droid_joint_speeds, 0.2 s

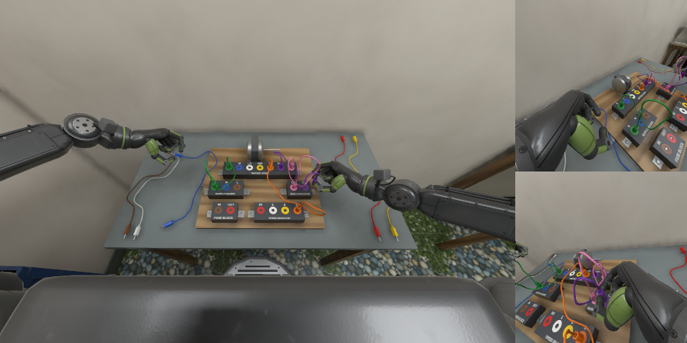R joints 63 81 -101 124 93 0 37, 376 -173 114, -4 81 -58, 100 5 0, 2, tips 18 34 107, 18 57 108, 7 46 62, -10 43 55, -22 42 51. L joints 89 75 -106 102 131 -39 -12, 440 250 157, -25 -53 -81, -91 42 0, 12, tips 17 -28 107, 17 -66 108, 6 -44 74, -10 -40 66, -22 -39 60. Torso joints 437. Base. Head 0 56. Camera 92 0 594, 56 0 -83, 0 -100 0

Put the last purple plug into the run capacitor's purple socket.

[-2.33, -0.23, 2.59, -0.06, -2.22, -0.49, 2.03, 1.00, 0.005, 0.007, 0.001, 0.000, 0.000, 0.000, 0.000, 0.000, 0.000, 0.000, 0.000, 0.000, 0.000, 0.000, 0.000, 0.08, 0.03, 0.00, 0.04, -0.03, -0.05, 0.08, 0.87, 0.000, 0.000, 0.000, 0.000, 0.000, 0.000, 0.000, 0.000, 0.000, 0.000, 0.000, 0.000, 0.000, 0.000, 0.000, -0.028, 0.000, 0.000, 0.00, 0.00, 0.00]
